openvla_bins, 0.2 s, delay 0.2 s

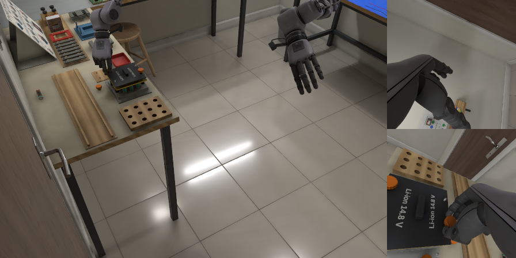R -372 -263 1568, 3 72 69, 4 69 -72, 19, tips 14 30 124, 22 63 126, 5 65 125, -11 40 59, -27 38 54. L 348 -135 1092, 41 90 17, 33 -32 89, 96, tips 15 12 123, 26 -105 124, 5 -106 125, -16 -106 122, -40 -102 103. Base. Camera 1778, -2 -73 -69

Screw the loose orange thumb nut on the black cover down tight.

129 128 128 129 167 165 11 129 128 128 128 128 128 128 128 128 128 129 127 128 129 127 128 128 128 128 128 128 255 128 128 128 128 128 128 128 128 128 128 128 128 128 128 128 128 128 128
